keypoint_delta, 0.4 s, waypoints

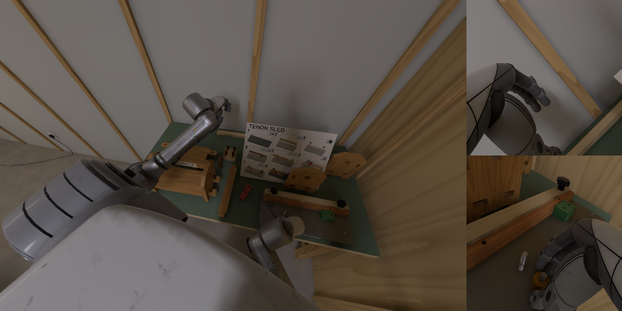R 228 715 201, -6 95 30, 99 3 12, 30, tips 15 28 134, 26 73 135, 7 74 135, -11 43 71. L -46 477 632, 12 94 33, -42 35 -84, 60, tips 12 -13 134, 25 -89 136, 7 -89 136, -11 -43 71. Base. Head 33 51. Camera 1582, 0 78 62, 100 0 0

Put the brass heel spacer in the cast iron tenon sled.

R500500500496500500504500501t500500500i500500500m499500500r500500500 L500500500488510476512490524t497519500i500482500m500484500r499489543 B500500500
